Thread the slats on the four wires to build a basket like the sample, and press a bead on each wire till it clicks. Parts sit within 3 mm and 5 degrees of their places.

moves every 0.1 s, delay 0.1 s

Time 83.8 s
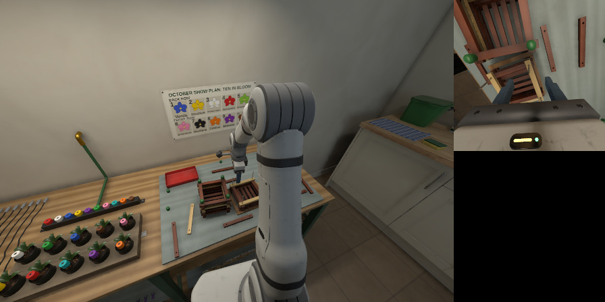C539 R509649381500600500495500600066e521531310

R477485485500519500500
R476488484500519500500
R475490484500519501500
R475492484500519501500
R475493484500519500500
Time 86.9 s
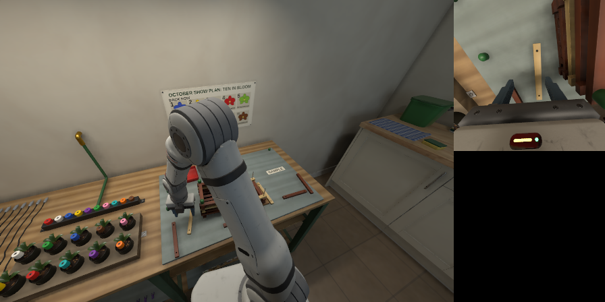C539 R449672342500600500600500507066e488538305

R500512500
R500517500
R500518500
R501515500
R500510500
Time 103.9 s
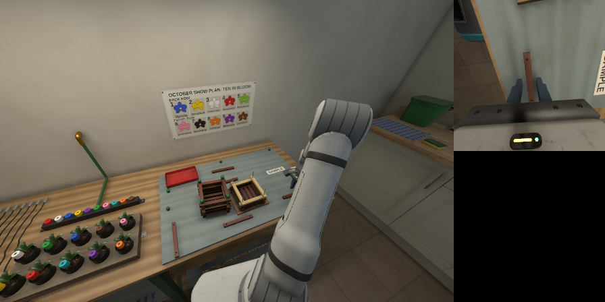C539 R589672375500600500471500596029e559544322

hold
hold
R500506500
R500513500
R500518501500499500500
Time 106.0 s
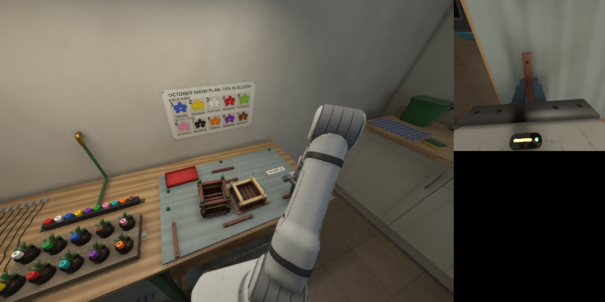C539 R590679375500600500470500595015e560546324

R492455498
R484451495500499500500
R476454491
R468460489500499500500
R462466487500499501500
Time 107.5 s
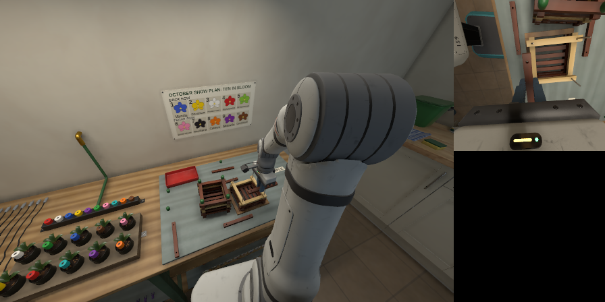C539 R532646356500600500465500594015e528524288

R493511498
R498504500500500500500
hold
hold
R498501507
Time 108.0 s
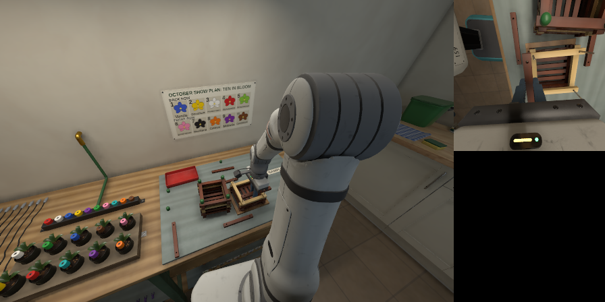C539 R529649355500600500465500594015e528524290

R496502513
R496503511500499500500
R499505504
R500506500
R500508499
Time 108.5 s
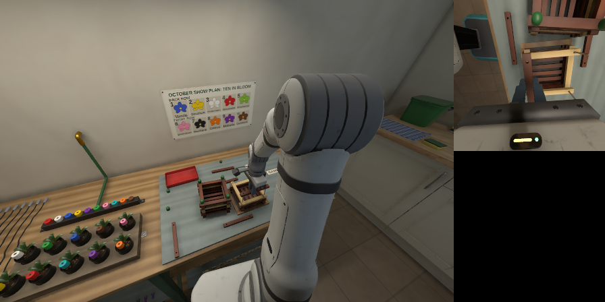C539 R528651359500600500464500593015e528525295

R500511500
R500514500
R500518500
R500521500
R500519500
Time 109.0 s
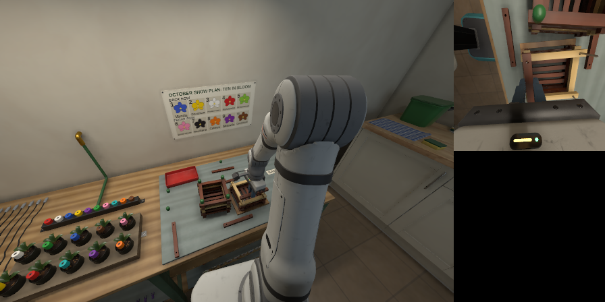C539 R528658358500600500464500593015e528527300

R500514500
hold
R500502499
hold
hold
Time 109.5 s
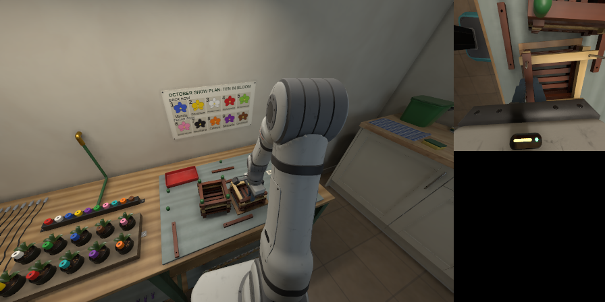C539 R528664358500600500464500593015e528529305

R500500500500500500514
hold
hold
hold
R500498500
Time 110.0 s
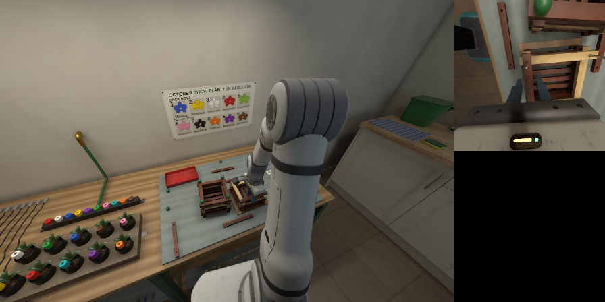C539 R528664358500600500464500593029e528529305

R500489501
R498479504
R491472514500501500500
R484470527
R478475538500501500500
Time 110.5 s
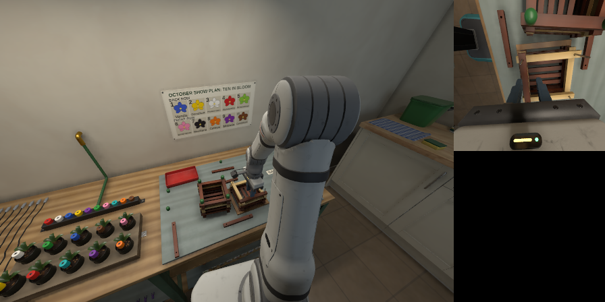C539 R525653364500600500465500594029e526527300

R474481543500501500500
R473486545500502500500
R472488546
R472491546500501500500
R472493546500501501500
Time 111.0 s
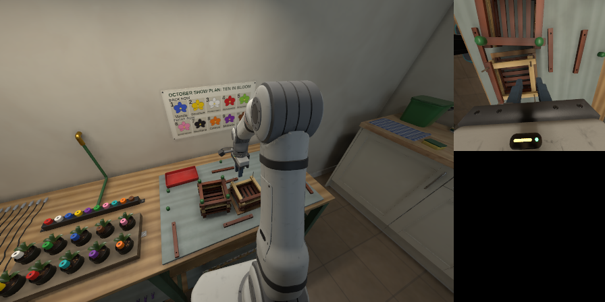C539 R510645388501600500467500594029e521533313

R472498547500502501500
R472502547
R473509545501501500500
R474516543501502500500
R477527539
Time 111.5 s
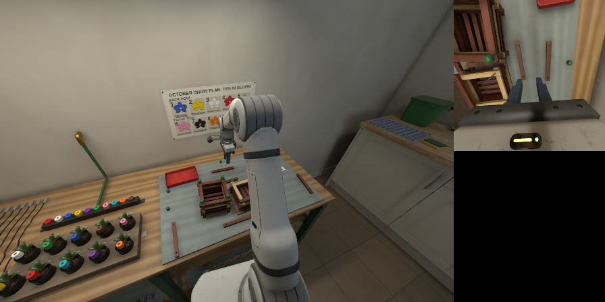C539 R496648412500600500470500595029e514546332

R480536533
R486543524500501500500
R491545515501502500500
R496539507
R499528502
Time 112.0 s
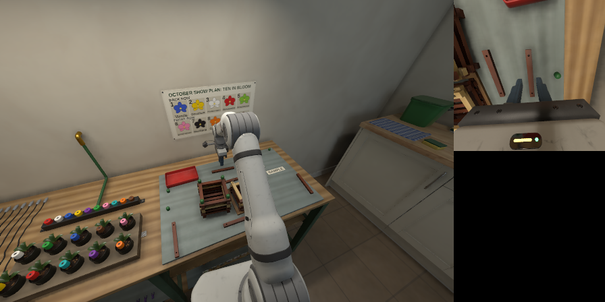C539 R489669423501600500472500596029e508562346

R500514500
hold
hold
hold
hold
R500506500
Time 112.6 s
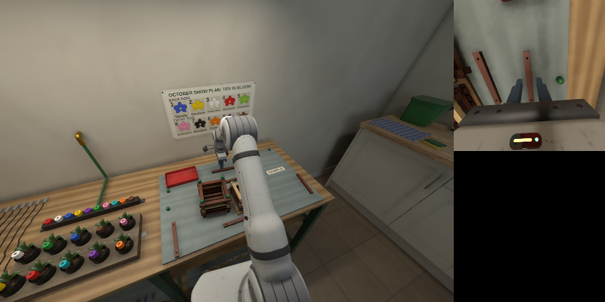C539 R489672423500600500472500596029e508564347

R500512500
R500517500
R500518500
R500515499
R500510500
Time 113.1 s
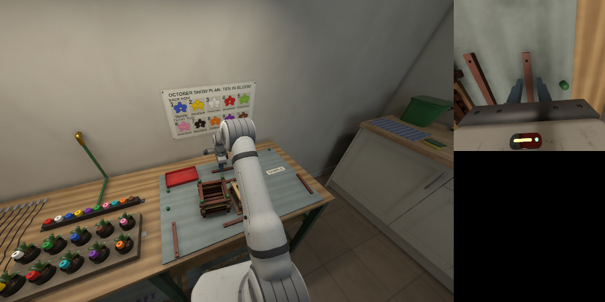C539 R489680424500600500472500596029e507568350

hold
R500501500
hold
hold
R500499500500500500471
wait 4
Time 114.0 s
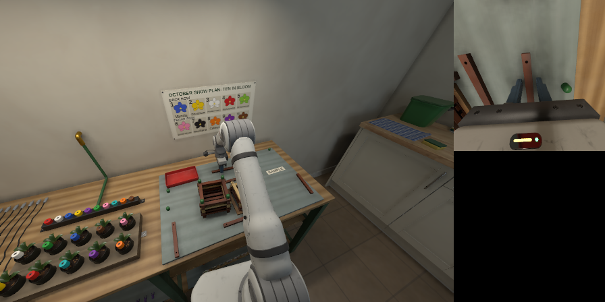C539 R489681424500600500472500596028e507568350

hold
hold
hold
R500498500
R501490499
R502480497
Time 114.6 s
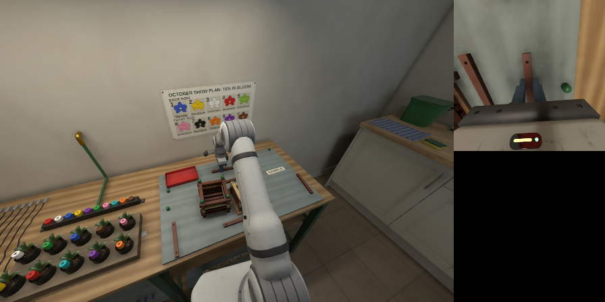C539 R489681423500600500472500596015e507567349

R507469491
R512461484500499500500
R518459478499498500500
R521460474499498500500
R523462472499498500500
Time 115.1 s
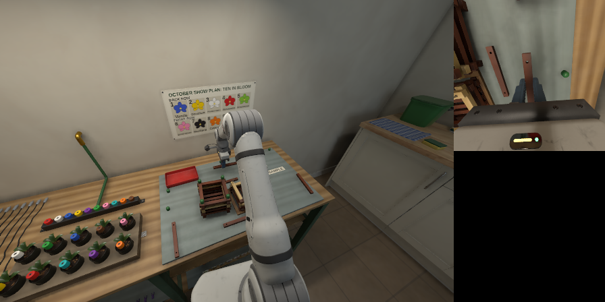C539 R495663416500600500471500596015e512552338

R523463471500497500500
R524465470
R525468469500498500500
R526473468499498500500
R525480468499498500500
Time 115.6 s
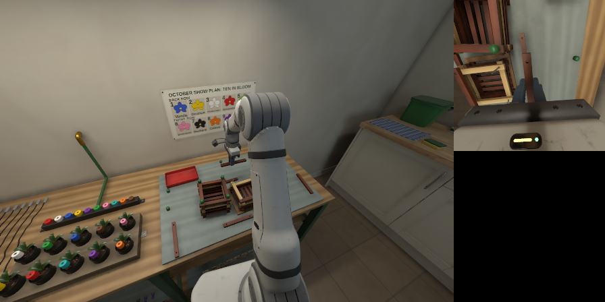C539 R507645400500600501467499594015e520537320

R521496473
R516512479500499499500
R510521489
R504520496500499500500
R501512499
